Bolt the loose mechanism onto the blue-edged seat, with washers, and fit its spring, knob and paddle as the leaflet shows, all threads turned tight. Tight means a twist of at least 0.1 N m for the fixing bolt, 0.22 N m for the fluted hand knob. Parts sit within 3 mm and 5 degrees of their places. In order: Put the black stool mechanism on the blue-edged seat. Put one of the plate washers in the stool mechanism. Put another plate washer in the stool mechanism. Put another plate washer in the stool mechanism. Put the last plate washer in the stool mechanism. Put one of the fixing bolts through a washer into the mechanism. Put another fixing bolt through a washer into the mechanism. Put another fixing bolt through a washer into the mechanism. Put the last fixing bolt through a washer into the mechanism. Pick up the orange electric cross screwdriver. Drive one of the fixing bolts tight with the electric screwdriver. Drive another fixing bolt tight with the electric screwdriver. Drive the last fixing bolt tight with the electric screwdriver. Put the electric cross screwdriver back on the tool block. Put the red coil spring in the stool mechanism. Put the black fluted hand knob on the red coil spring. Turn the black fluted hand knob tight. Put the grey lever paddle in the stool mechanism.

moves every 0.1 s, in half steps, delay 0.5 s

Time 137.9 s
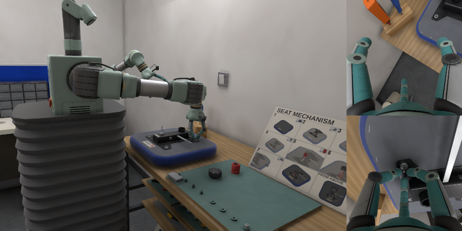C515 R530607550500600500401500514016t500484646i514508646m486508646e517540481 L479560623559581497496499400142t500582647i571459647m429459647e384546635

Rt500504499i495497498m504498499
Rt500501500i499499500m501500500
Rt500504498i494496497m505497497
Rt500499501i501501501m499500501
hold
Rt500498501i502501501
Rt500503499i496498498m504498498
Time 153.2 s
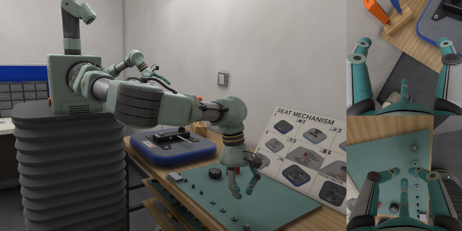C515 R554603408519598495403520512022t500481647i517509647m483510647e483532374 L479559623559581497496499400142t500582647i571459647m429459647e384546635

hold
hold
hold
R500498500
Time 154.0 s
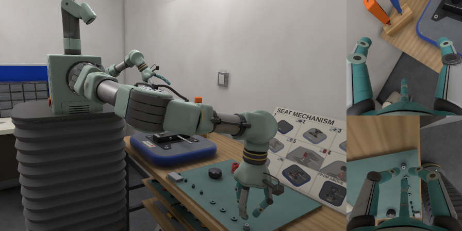C515 R555608396500600500401500515022t500481647i517509647m483510647e488535378 L479559623559581497496499400142t500582647i571459647m429459647e384546635

R498538501
R498532501
R498524501
hold
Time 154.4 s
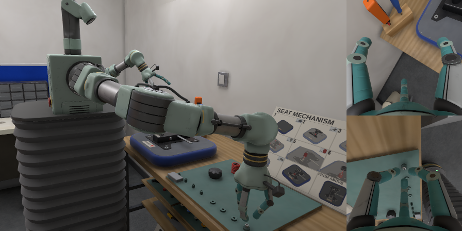C515 R555611396500600500401500515022t500481647i517509647m483510647e488536378 L479559623559581497496499400142t500582647i571459647m429459647e384546635

hold
hold
Rt500506500i496498500m504497500
hold
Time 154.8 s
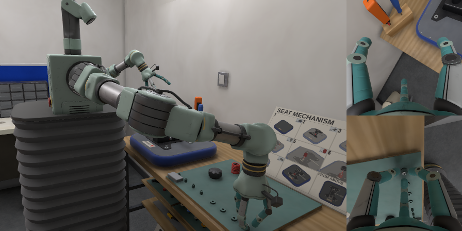C515 R555617396500600500401500515022t500481647i517509647m483510647e489538379 L479559623559581497496499400142t500582647i571459647m429459647e384546635

Rt500506500i496498500m505497500
Rt500502499i498499499m502499499
Rt500506497i492496496m508496496
Rt500501500i498499500m502499500
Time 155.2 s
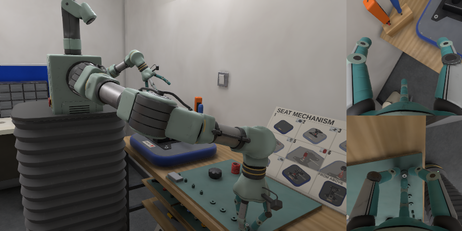C515 R555618396500600500401500515022t500481647i517509647m484510647e490538380 L479559623559581497496499400142t500582647i571459647m429459647e384546635

Rt500504498i496498498m504498498
Rt500508496i491494495m510494495
Rt500509495i489494493m511494493
Rt500507497i491495495m509495495
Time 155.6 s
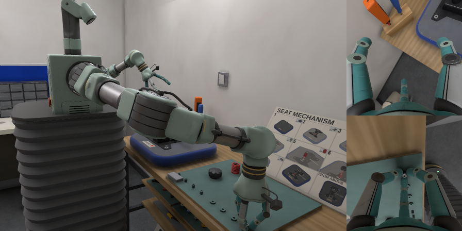C515 R555618396500600500401500515011t500487647i512507646m488507646e490538380 L479559623559581497496499400142t500582647i571459647m429459647e384546635

Rt500508496i489494494m512494493
Ri489493493m513493492
hold
R497490499i489494494m512494493
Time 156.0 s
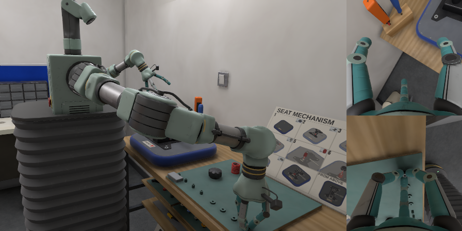C515 R555618396500600500401500515006t500490645i510506645m490506646e490538380 L479559623559581497496499400142t500582647i571459647m429459647e384546635

R497478499
R495462504501500493500
R493448512505502482500
R487438533507502470500
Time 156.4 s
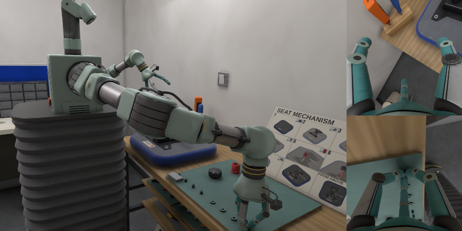C515 R555618396500600500401500515006t500491645i510506645m490505645e490538380 L479559623559581497496499400142t500582647i571459647m429459647e384546635

R481430565510504462500t500507497i490495494m511495494
R472430598513504458500
R468432625514506460500
R466438639514506464500t500506497i490495495m510495495
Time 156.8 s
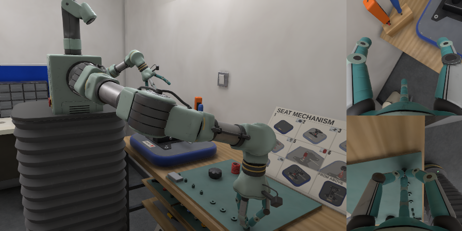C515 R555616396501600500401501515005t500491645i510506645m490505645e489538379 L479559623559581497496499400142t500582647i571459647m429459647e384546635

R468444647514506469500i491495495m509496495
R467450650516506474500t500505497i492496496
R467454650518506478500m508496495
R465456651521508483500t500504498m508497496
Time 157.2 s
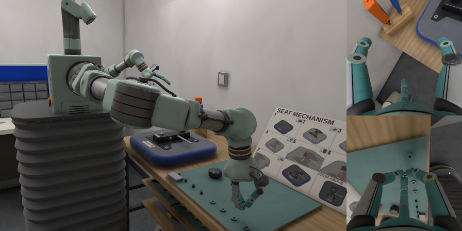C515 R554606406520598504403519517005t500491646i510506645m490505645e481531373 L479559623559581497496499400142t500582647i571459647m429459647e384546635

R467458650522510485500t500505498e558528541
R468458652524510490500t500506497i491495495m510496495e567526550
R468460652529512495500e571524559
R469460651534512501500m509496495e571526563
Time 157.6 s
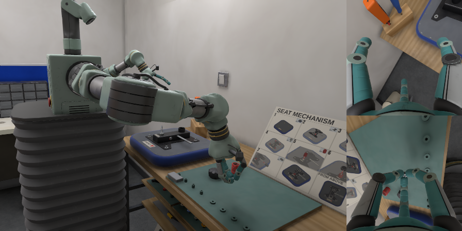C515 R550598428536593510408534522006t500490646i510506645m490505645e480529372 L479560623559581497496499400142t500582647i571459647m429459647e384546635

R469462649539514507500t500505497i491496495e568528567
R470462648539514512500e569532573
R471464650540514518500
R472466652537510520500t500506497i490495495m510495495
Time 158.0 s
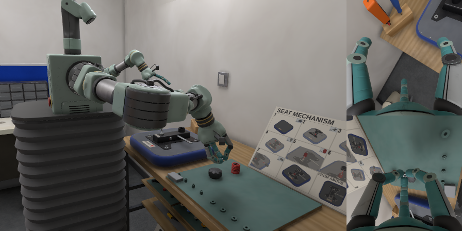C515 R545591452544588518412537531006t500490646i510506645m491506645e487533377 L479559623559581497496499400142t500582647i571459647m429459647e384546635

R475468653529508519500t500507497i489494494m511495494
R475468653521504516500t500508496m512494493
R476468655513500514500
R476468655507496510500t500507497m511495494
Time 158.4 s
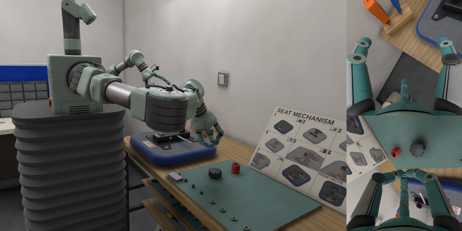C515 R541586475543585532414527543006t500490645i510506645m491506645e497537386 L479559623559581497496499400142t500582647i571459647m429459647e384546635

R474470655501492506500t500506497i490495494m510495494e563494656
R471472655495490504500
R471474655492488502500t500505497i491495495m509496495
R469476655487488502500i491496495
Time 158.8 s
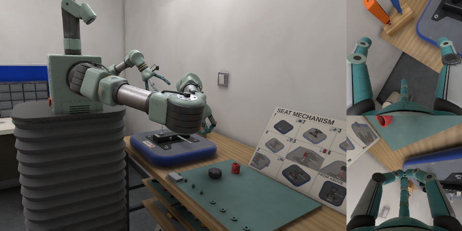C515 R537581499536583543414512550005t500491645i510506645m491505645e508542402 L479560623559581497496499400142t500582647i571459647m429459647e384546635

R465480655484486503500m509497495
R460486654479484503500t500506497i491495495m510496495
R452492651476484505500t500507497i489494494m511496494
R444506645471482510500
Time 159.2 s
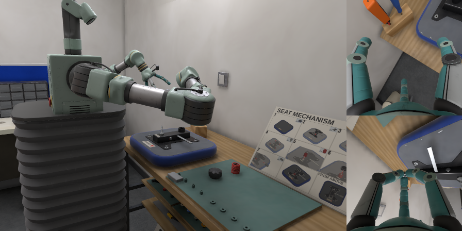C515 R533577523531584544412508547005t500490645i510506645m491505645e518543424 L479560623559581497496499400142t500582647i571459647m429459647e384546635

R439524639465482515500
R439550621462482519500m511495494
R443578602459482520500t500506497i490495495m510496494
R453600572460484522500i491496495m510496495
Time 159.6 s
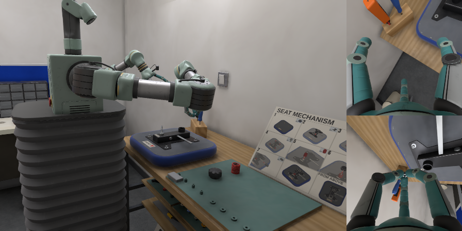C515 R528575546526588539409510539006t500490645i510506645m491505645e523538452 L479560623559581497496499400142t500582647i571459647m429459647e384546635

R467610547463486520500t500505497m509496495
R479606526471488519500
R488592512478490515500t500505498i491496496m508497496
R495566503485494510500i491495495m509496495
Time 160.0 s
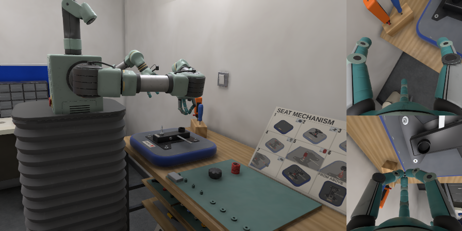C515 R519580567516596524405509529006t500490646i510506645m491505645e518532480 L479560623559581497496499400142t500582647i571459647m429459647e384546635

R497540499t500506497i490495494m510496494
R498516496m509496495
R498504496500500500500t500505497i491496495
Ri492496496m508497496
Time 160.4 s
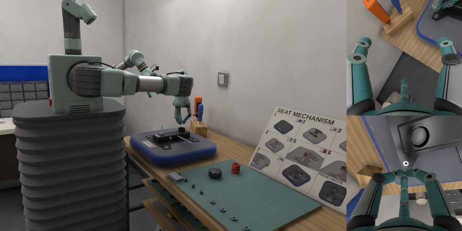C515 R514597575504600505402503520006t500490645i510506645m491505645e508536500 L479560623559581497496499400142t500582647i571459647m429459647e384546635

Ri490496495m509496495
Rt500506497i490495495m510496495
Rt500507497i489495494m510495494
hold
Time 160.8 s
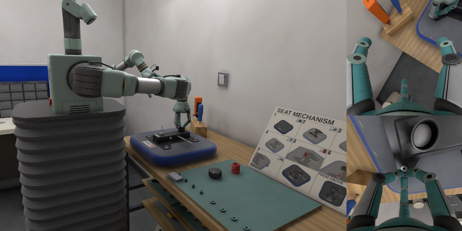C515 R514604576500600500402500518006t500490646i510506645m491505645e503540505 L479560623559581497496499400142t500582647i571459647m429459647e384546635

hold
R499498494
Rt500505497i490495495m509496495
hold
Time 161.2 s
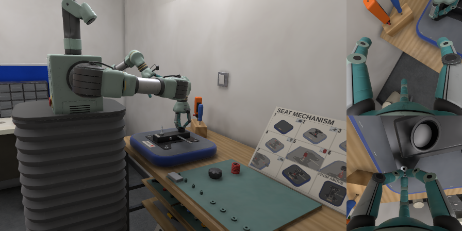C515 R514604576500600500402500518006t500490645i510506645m491505645e503540505 L479560623559581497496499400142t500582647i571459647m429459647e384546635

Ri492496496m508497496
Ri491495495
Ri490495494m509497495
Rt500506497i490494494m510496495
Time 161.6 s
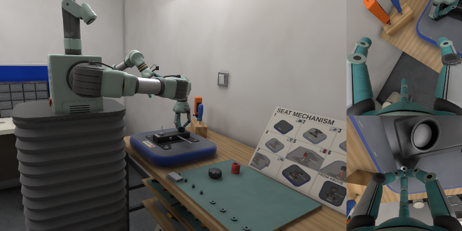C515 R514604576500600500402500518006t500491646i510506645m491505645e503540505 L479560623559581497496499400142t500582647i571459647m429459647e384546635

R500502496
R503508496i489494494m511496494
R503512496i489495494
R501512497
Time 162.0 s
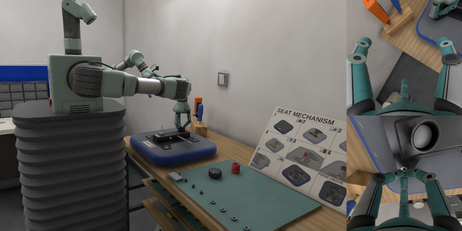C515 R514604575500600500402500518006t500490645i510506645m491505645e504540505 L479560623559581497496499400142t500582647i571459647m429459647e384546635

R500508496500500500500
R498504496
R498502496
hold
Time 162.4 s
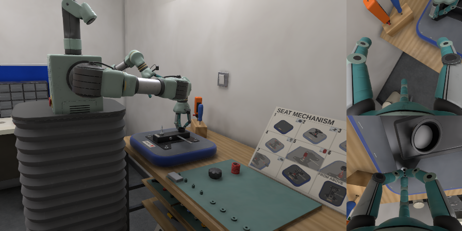C515 R514605575500600500402500518006t500490645i510506645m491506645e504540505 L479560623559581497496499400142t500582647i571459647m429459647e384546635

R498500496
R499498498
R497498499
R497498499
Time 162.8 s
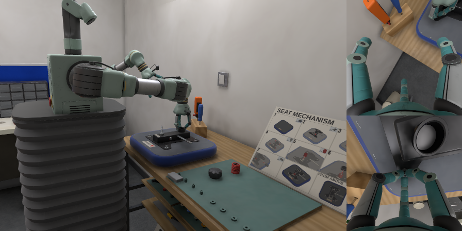C515 R514606575500600500402500518006t500490645i510506645m491506645e503541505 L479560623559581497496499400142t500582647i571459647m429459647e384546635

hold
R498500496
hold
Rt501506497m510495494
hold
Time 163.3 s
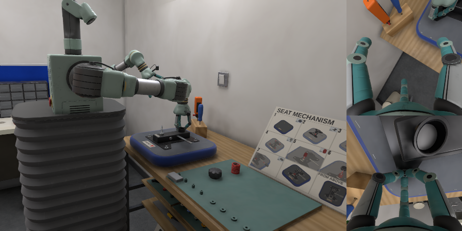C515 R514607575500600500402500518006t500490645i510506645m491506645e503542505 L479560623559581497496499400142t500582647i571459647m429459647e384546635

hold
R498498496
R498500496
R498502496t501507497
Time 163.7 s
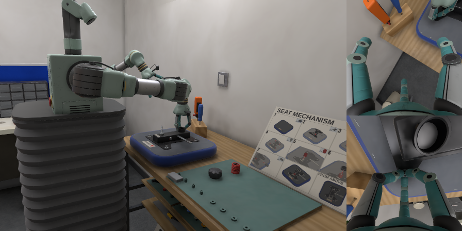C515 R514607576500600500402500518006t500490645i510506645m491506645e503542506 L479560623559581497496499400142t500582647i571459647m429459647e384546635

R498502496t501507497
R498502496t501507497
Rt501506497i489495494
hold
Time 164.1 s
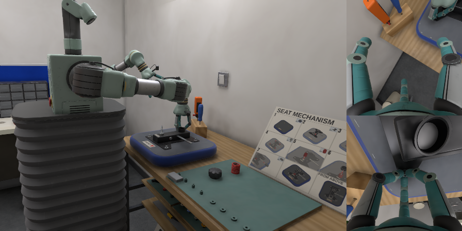C515 R514607576500600500402500518006t500490645i510506645m491505645e503542506 L479560623559581497496499400142t500582647i571459647m429459647e384546635

R498500496t501505497i490496495m509496495
Rt501505497i491496495
Rt501505498m508497496
Rt501506497m509496495
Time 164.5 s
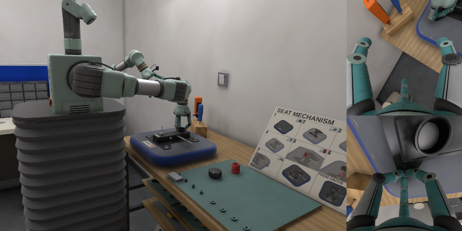C515 R514608576500600500402500518005t500490646i510506645m491505645e503542506 L479560623559581497496499400142t500582647i571459647m429459647e384546635

Rt501507496i489495494m510496494
R498500496t501507497m510496495
R498498496t501506497
R498496496t501505498i492496496m508497496
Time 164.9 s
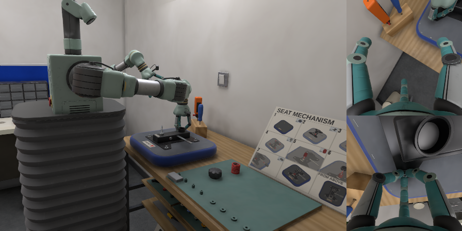C515 R514608576500600500402500518006t500490646i510506645m491505645e503542506 L479560623559581497496499400142t500582647i571459647m429459647e384546635

Rt500502499i497499499m503499499
Rt500499500i501500500m499500500
Rt500498500i502501500m498501500
Rt500497500i503502500m497502500
